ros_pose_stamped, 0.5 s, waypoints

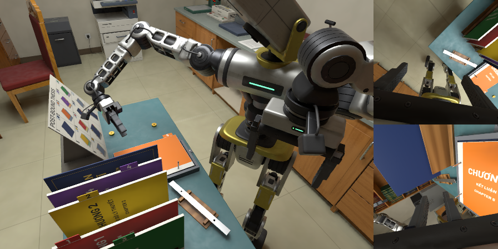R 316 -407 209, 23 86 -46, -25 -41 -88, 30. L 383 128 433, 0 0 -100, 0 -100 0, 110. Base. Camera 707 123 755, -65 -41 -64, -54 84 1
right_pose: {position: {x: 0.3163, y: -0.4070, z: 0.2092}, orientation: {x: -0.838, y: 0.169, z: -0.032, w: 0.518}}
right_gripper: {position: 0.0298}
left_pose: {position: {x: 0.3829, y: 0.1281, z: 0.4332}, orientation: {x: 1.000, y: 0.001, z: 0.000, w: 0.000}}
left_gripper: {position: 0.1100}
base: {forward: 0.0000, left: 0.0000, turn_left: 0.000}

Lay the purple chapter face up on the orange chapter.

right_pose: {position: {x: 0.4637, y: -0.3334, z: 0.3360}, orientation: {x: -0.852, y: 0.138, z: 0.027, w: 0.505}}
left_pose: {position: {x: 0.3830, y: 0.1280, z: 0.4332}, orientation: {x: 1.000, y: 0.001, z: 0.000, w: 0.000}}
base: {forward: -0.0002, left: 0.0001, turn_left: 0.000}
